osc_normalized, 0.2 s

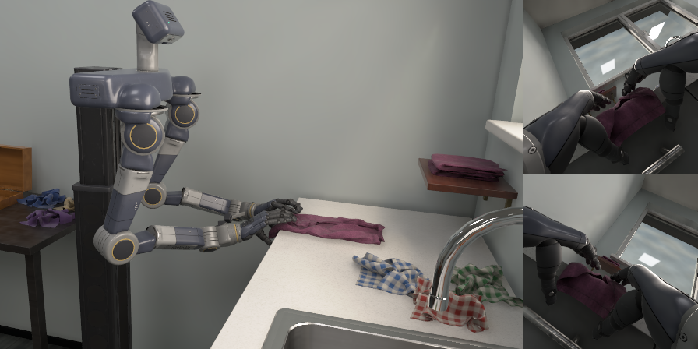R 451 28 897, 89 18 -42, 41 9 91, 96, tips 15 -10 124, 21 102 126, 4 104 125, -12 105 122, -28 103 103. L 465 107 897, 77 -48 -42, -36 22 -91, 96, tips 15 10 123, 21 -104 125, 4 -104 125, -13 -104 121, -28 -103 103. Base. Camera 456 -1341 1442, -6 97 -25, 100 7 5

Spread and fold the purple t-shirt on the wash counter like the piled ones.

[-0.001, 0.024, 0.044, 0.005, 0.014, 0.014, -1.00, 0.000, 0.000, 0.000, 0.000, 0.000, 0.000, 0.000, 0.000, 0.000, 0.000, 0.000, 0.000, 0.000, 0.000, 0.000, -0.012, -0.018, 0.044, -0.001, 0.002, -0.014, -1.00, 0.000, 0.000, 0.000, 0.000, 0.000, 0.000, 0.000, 0.000, 0.000, 0.000, 0.000, 0.000, 0.000, 0.000, 0.000, 0.000, 0.000, 0.000]
